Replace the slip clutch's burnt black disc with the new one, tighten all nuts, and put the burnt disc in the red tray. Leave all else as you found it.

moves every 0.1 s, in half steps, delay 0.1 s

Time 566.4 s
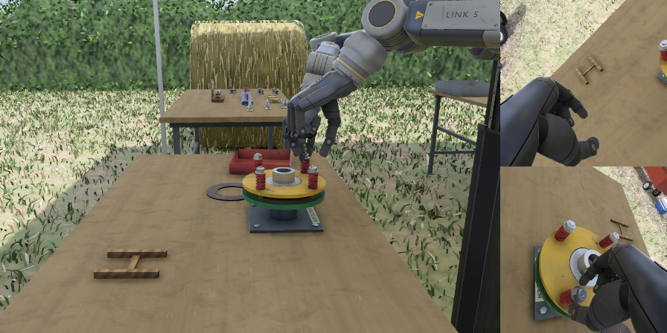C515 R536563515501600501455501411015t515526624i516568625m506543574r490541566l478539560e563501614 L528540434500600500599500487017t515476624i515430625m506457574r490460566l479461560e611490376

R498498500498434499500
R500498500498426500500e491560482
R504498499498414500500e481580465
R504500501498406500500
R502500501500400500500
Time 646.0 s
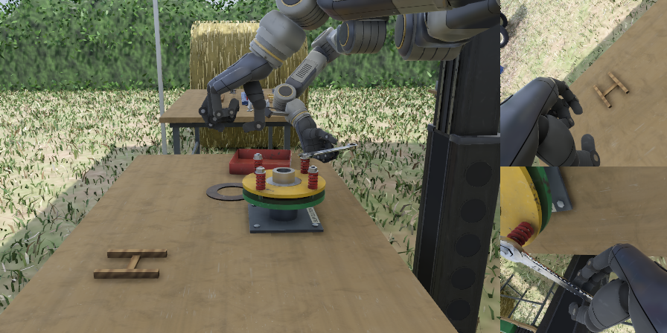C515 R556564534563500422500600500018t515526624i524559626m506559626r490537559l479538555e568498628 L494532430500600500599500486017t517476607i517430608m506457574r490460566l478461560e580474375

Ri497493498m498493499
Ri497492498
Ri499490497m499495500
Rt500503500i499489496
Rt501505499i500489495
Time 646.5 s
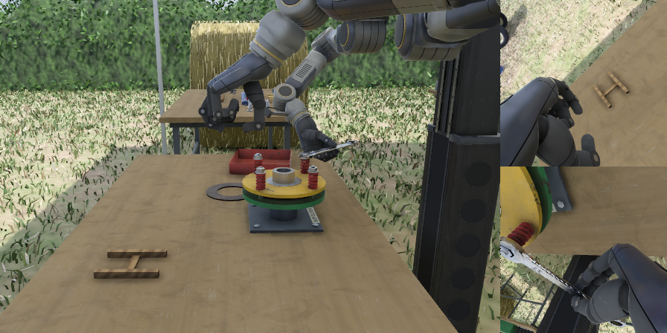C515 R556564534563500422500600500003t515536625i520553625m504554625r490537559l479538555e568498628 L494532430500600500599500486017t517476607i517430608m506457574r490460566l478461560e580474375

Rt501508499m500501500
Rt501511498i500492496
Rt501514496i500493496
Rt501515495i500493496
hold
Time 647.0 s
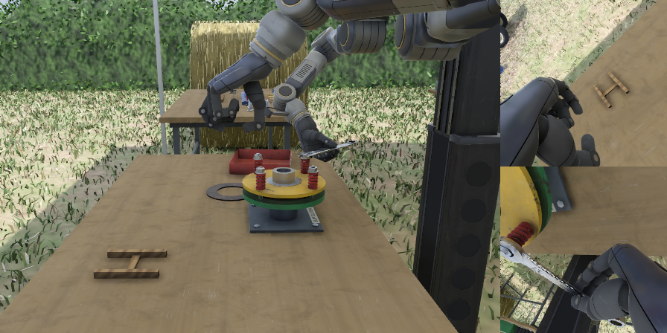C515 R556564534563500422500600500002t515537625i521553624m504555625r490537559l479538555e568498628 L494532430500600500599500486017t517476607i517430608m506457574r490460566l478461560e580474375

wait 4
R500498500
hold
hold
R509498510
R517496520
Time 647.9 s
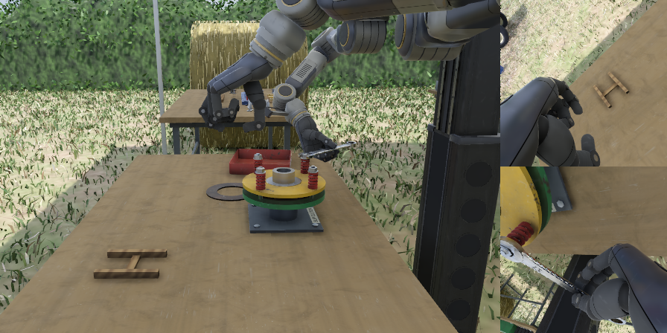C515 R556564535563500422500600500001t516539625i523555625m504556626r490537559l479538555e568498628 L494532430500600500599500486017t517476607i517430608m506457574r490460566l478461560e580474375

R523496525
R523496527
R519498520
hold
hold
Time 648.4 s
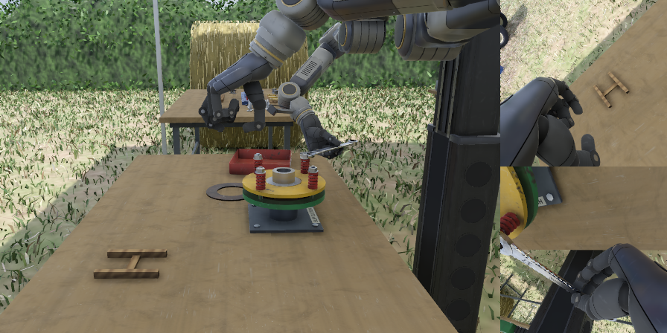C515 R560564539563500422500600500001t517539625i523555625m504556626r490537559l479538555e574495628 L495532430500600500599500486017t517476607i517430608m506457574r490460566l478461560e580474375

hold
R506496509e502484501
R514490517e515474503
R513466519e527468502
R505446521
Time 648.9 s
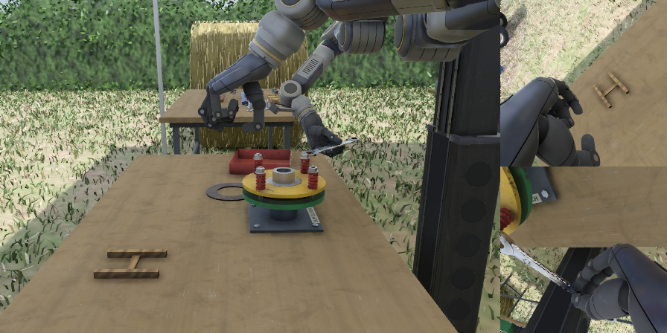C515 R562562542563500422500600500001t516539625i523555625m504556626r490537559l479538555e576492629 L494532430500600500599500486017t517476607i517430608m506457574r490460566l478461560e580474375

R484456537500498500500
R462480557498496500500
R453496567497496503500
R453508569497496503500
R457526562499496502500
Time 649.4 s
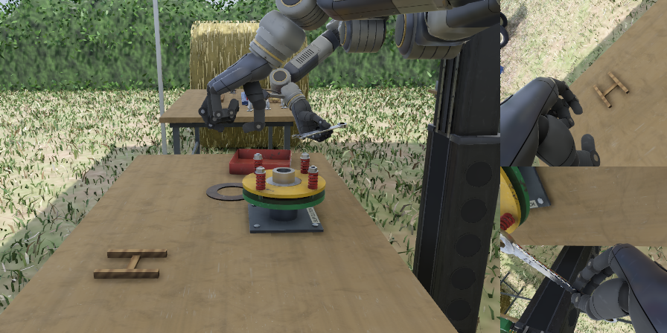C515 R554555556565500424499600499001t516539625i523555625m504556626r490537559l479538555e579485628 L494532430500600500599500486017t517476607i517430608m506457574r490460566l478461560e580474375

R465546550500496502500e465528500
R480564529500498502500e467536498
R493576512503500503500
R499578504509500510500
R502574500518500516500
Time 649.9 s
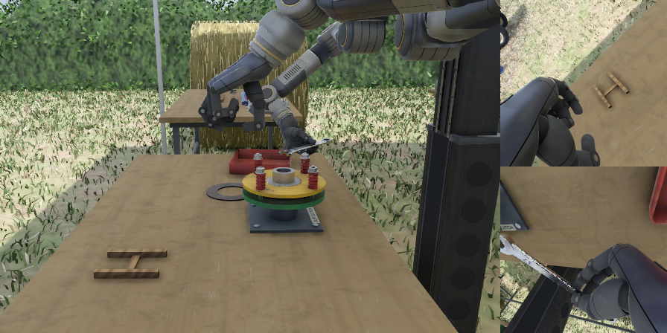C515 R547571566566503425496600500001t516539625i523555625m504556626r490537559l479538555e572494628 L494532430500600500599500486017t517476607i517430608m506457574r490460566l478461560e580474375

R506558499531500527500
R505540497542500539500
R505530497548500544500e504440501
R505526495548500544500e489442498
R505522495542500539500e483460498
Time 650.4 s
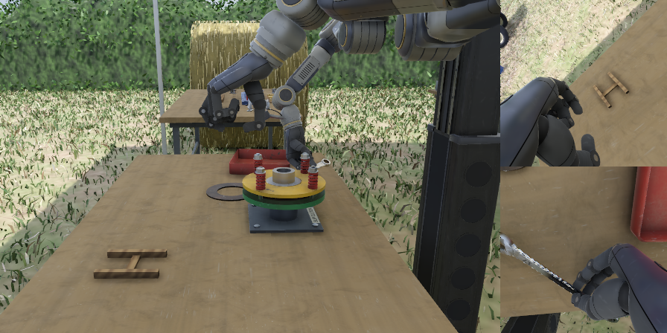C515 R548587566559548435467588535001t516539625i523555625m504556626r490537559l479538555e574490629 L495532430500600500599500486017t517476607i517430608m506457574r490460566l478461560e580474375

R505518495535500535500e491492498
R501512496525500525500e503508503
hold
R500500502503500503500
R500500502
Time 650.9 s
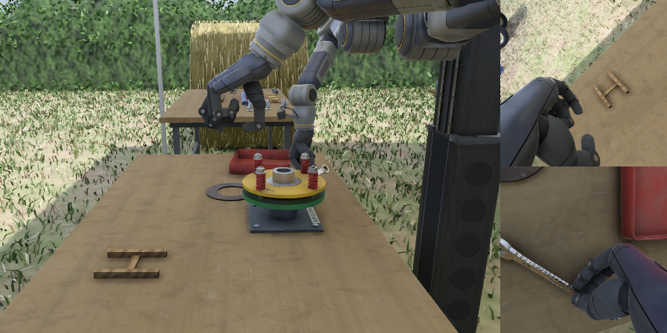C515 R547591565545573449449569552001t516539624i523555625m504556626r490537559l479538555e572486628 L494532430500600500599500486017t517476607i517430608m506457574r490460566l478461560e580474375

hold
hold
R502504501
R502512501
R500518500
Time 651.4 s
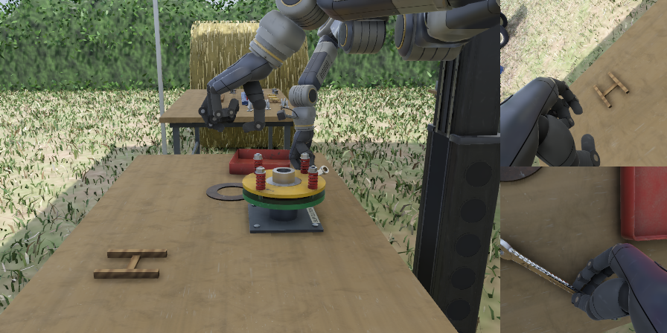C515 R547592565545573449449568553001t516540624i523555625m504556626r490537559l479538555e572487628 L494532430500600500599500486017t517476607i517430608m506457574r490460566l478461560e580474375

R500518500t499498500i498496499
R502512500t498497500i497494499m500496499
R502506501t497496499m501494498
Rt498500499i498493499m501495498
Rt499504499i499493498
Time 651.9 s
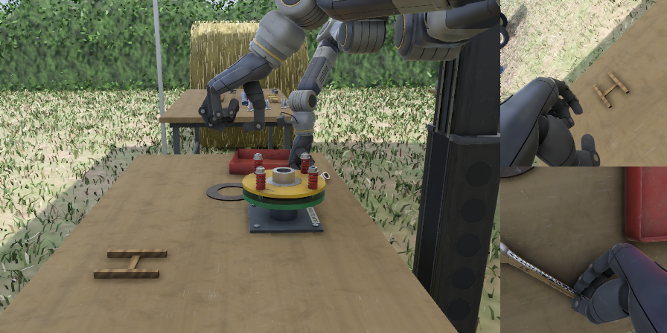C515 R547596565545573449449568553003t514534625i520552625m504552625r490537559l479538555e572491628 L494532430500600500599500486017t517476607i517430608m506457574r490460566l478461560e580474375

Rt500506499i500495498m500499499
Rt501494499i500499499m500501500
Rt502488498i501503500m500503500
Rt503488498i501505501m500503501
Rt501495500i501505501
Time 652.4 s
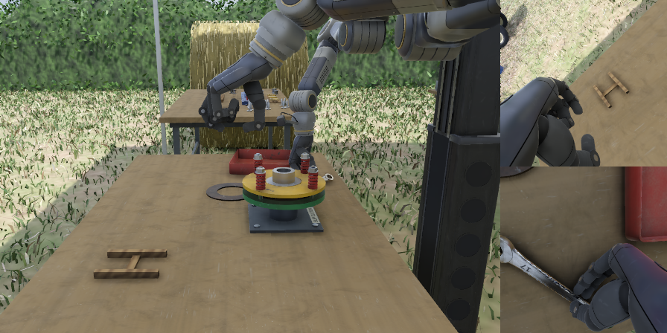C515 R547596565545573449449568552011t515526623i520552624m505552624r490537559l479538555e572491628 L494532430500600500599500486017t517476607i517430608m506457574r490460566l478461560e580474375

Rt499503501i500501500
Ri499498500m500502502
Rt499504501
R502500500
Rt500502500m499501500
hold
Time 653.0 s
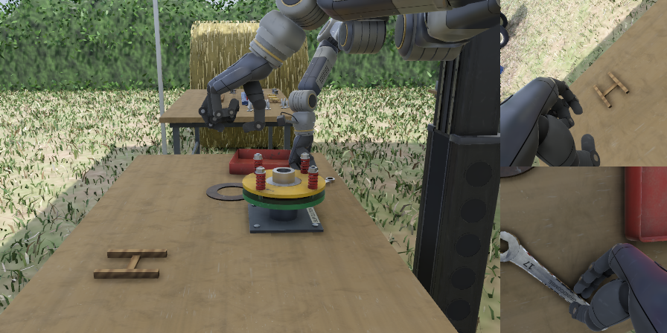C515 R547595565545573449449568553011t515527625i519553625m505553625r490537559l479538555e572491628 L494532430500600500599500486017t517476607i517430608m506457574r490460566l478461560e580474375

Rm500501499
Rm500501499
Rm501501499
Re510510500
Rm501501501e535528500
Rm501502503e555542499
Rm500501503e558548494
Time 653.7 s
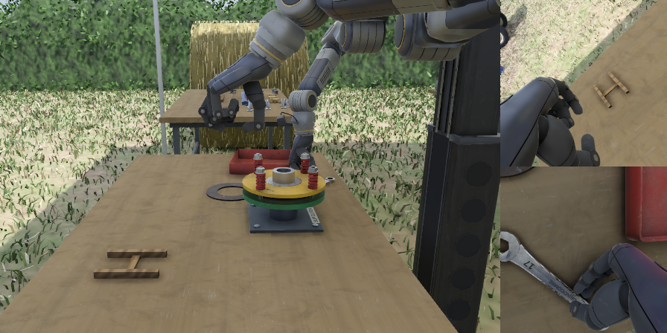C515 R547595565545573449449568553010t515528624i519553625m505553624r490537559l479538555e576493628 L494532430500600500599500486017t517476607i517430608m506457574r490460566l478461560e580474375

R497494505e542528496
R487480515m498501501e508488500
R481458523i501501500m499500499
R480430521i501502500m499501499
R487410515i501502500m500501499
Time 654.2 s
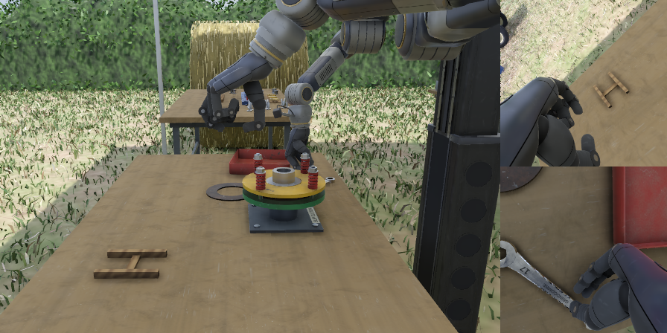C515 R544589569545573449449568552010t515528624i520553625m504554626r490537559l479538555e584495628 L494532430500600500599500486017t517476607i517430608m506457574r490460566l478461560e580474375

R496400509
R499396504i501501500m500501500e526418488
R499392502e535430483
R493392498500496502500e537460483
R478396493506486507500e517490494
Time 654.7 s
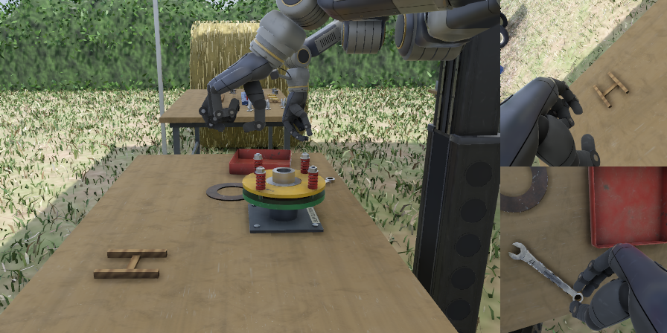C515 R542560571545574450448567553012t515528624i521555625m504556625r490537559l479538555e591474626 L495532430500600500599500486017t517476607i517430608m506457574r490460566l478461560e580474375

R456412490512474514500e475512506
R431442488517462520500
R414468486519452528500
R409480483518448533500
R412484484514448534500e436500499
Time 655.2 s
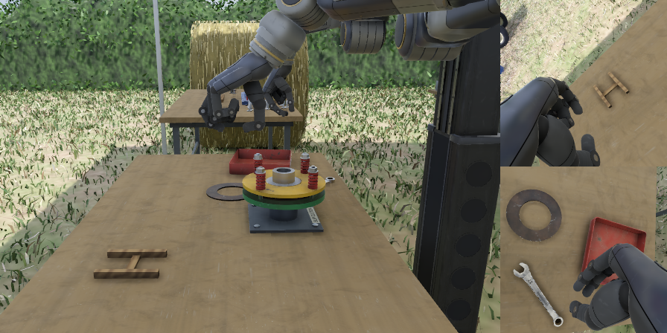C515 R525544569542588477422548539012t515528624i521555625m504556625r490537559l479538555e581472626 L494532430500600500599500486017t517476607i517430608m506457574r490460566l478461560e580474375

R414486486511450536500e454506497
R417486487509450539500e472518503
R417488489506450540500e487530505
R420490491501452537500e498540509
R430490492497458532500e501540506
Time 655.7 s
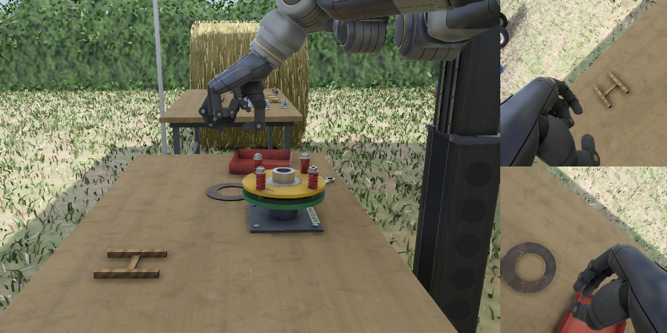C515 R499540566514599500401514498012t515528624i521555625m504556625r490537559l479538555e569476627 L495532430500600500599500486017t517476607i517430608m506457574r490460566l478461560e580474375

R448492496498468525500e503532503
R475496500497484515500
hold
hold
R504500499
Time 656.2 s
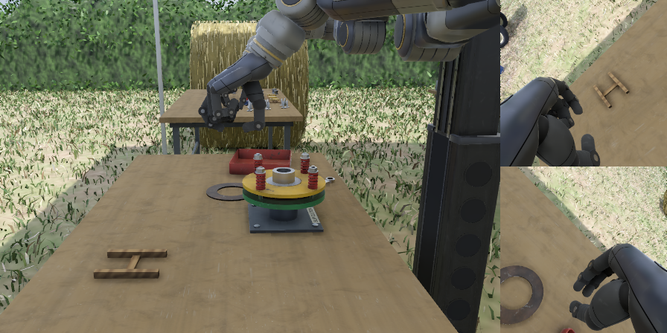C515 R489539566500600500402500479012t515528624i521555625m504556625r490537559l479538555e570482628 L494532430500600500599500486017t517476607i517430608m506457574r490460566l478461560e580474375

hold
R502500501 L502500501t500498500i500502500
R513498519 L508502525500504500500t500498499i500503499
R526494547 L514506556500510500500t500499500i500502500
R539492577500500500500 L521510586500514500500t500498499i500502499e439508503
R550492595 L525512601500516500500t500499500i500500501e420524503
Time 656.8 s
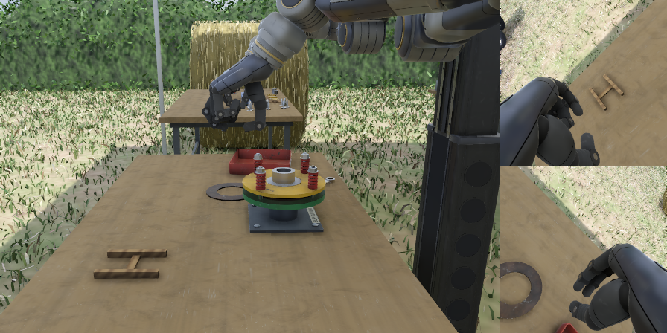C515 R492539570500600500402500479012t515528624i521555625m504556625r490537559l479538555e577483628 L496533436500600500598500483014t517474606i517432608m506457574r490460566l478461560e577474375

R539494577 L519508580500512500500i500499500
R523496542 L511504545500506500500i500499500
R514498523 L506504523500504500500t500501500
R511496520 L505504519500504500500
R513496521e519524495 L507502521500504500500
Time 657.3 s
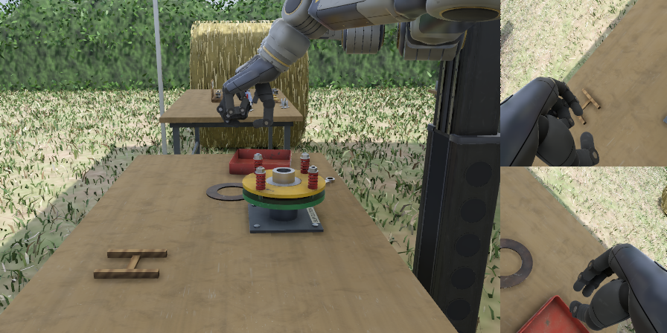C515 R500538587500600500402499479012t515528624i521555625m504556625r490537559l479538555e597486626 L500535454500600500596500474014t517473606i517432608m506457574r490460566l478461560e562477377

R513496521e511562495 L508500523500504502500
R512496522502498500500e496626491 L508502525500504502500
R514498523500500500500e487652479 L508502525500504500500
R514500525e492600477 L506502523500504500500
R519496536e494576475 L509504535500506500500
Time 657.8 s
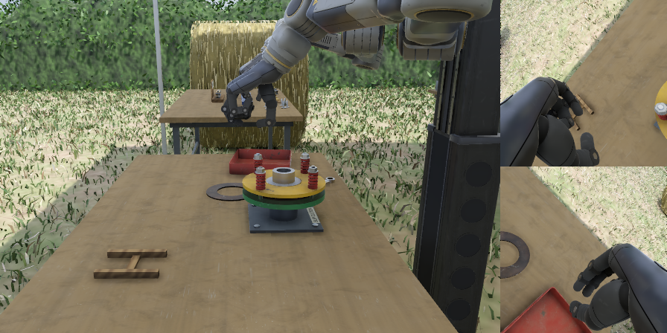C515 R503537594499600500402499479012t515528624i521555625m504556625r490537559l479538555e599510622 L501536460500600500595500470014t517474606i517432608m506457574r490460566l478461560e555477379

R531492560e486596460 L517508560500510500500
R542492580e483596455 L520510582500514500500
R550494595e483568463 L522512598500516500500
R551492599501500498500e487538479 L524512605500518500500
R543492584e492514492 L525512609500518500500
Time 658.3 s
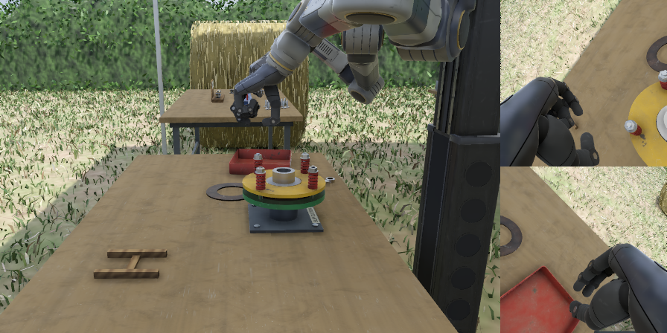C515 R513536611499600499402499479012t515528624i521555625m504556625r490537559l479538555e597533612 L505538479500600500592500460014t517474606i517432608m506457574r490460566l478461560e536477390

R534494562e496502499 L526512609500518500500
R518494533e497498503 L526514609502518500500
R506496509 L526514609502518500500
L526514607500518502500e449512611
L528514606500518502500e461510612
